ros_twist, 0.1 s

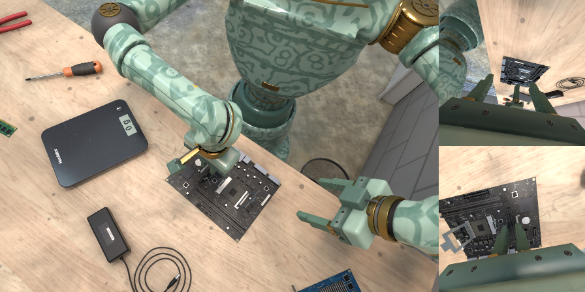R 525 -72 45, 1 0 -100, -30 -95 0, 16. L 541 155 130, -18 -56 -81, 95 -32 0, 76. Camera 733 -18 642, -40 -8 -91, -35 93 8

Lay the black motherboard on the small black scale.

right_twist: {linear: {x: 0.000, y: 0.000, z: 0.000}, angular: {x: 0.00, y: 0.00, z: 0.00}}
right_gripper: {position: 0.016}
left_twist: {linear: {x: 0.000, y: 0.000, z: 0.000}, angular: {x: 0.00, y: 0.00, z: 0.00}}
left_gripper: {position: 0.076}
